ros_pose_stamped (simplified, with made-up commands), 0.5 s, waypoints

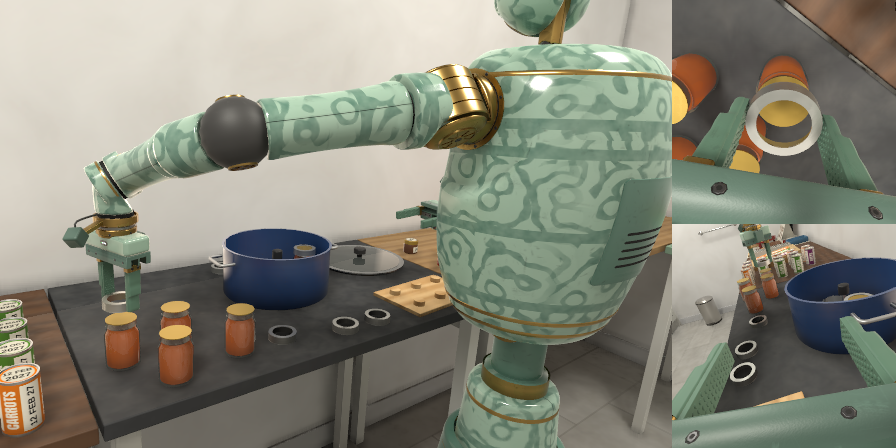R 396 -81 193, 9 99 -10, 100 -9 0, 90. L 376 639 126, 1 0 -100, 93 38 1, 57. Base. Camera -463 811 479, 78 -58 -25, -59 -81 6
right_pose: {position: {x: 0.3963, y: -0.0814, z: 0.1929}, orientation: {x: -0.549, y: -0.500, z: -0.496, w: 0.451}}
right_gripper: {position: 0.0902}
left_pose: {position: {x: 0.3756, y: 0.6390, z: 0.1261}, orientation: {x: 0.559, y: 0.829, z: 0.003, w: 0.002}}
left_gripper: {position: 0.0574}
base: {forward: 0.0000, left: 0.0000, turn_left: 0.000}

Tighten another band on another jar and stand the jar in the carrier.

right_pose: {position: {x: 0.3960, y: -0.0825, z: 0.1928}, orientation: {x: -0.547, y: -0.499, z: -0.495, w: 0.455}}
left_pose: {position: {x: 0.3756, y: 0.6390, z: 0.1021}, orientation: {x: 0.562, y: 0.827, z: 0.001, w: 0.003}}
left_gripper: {position: 0.0475}
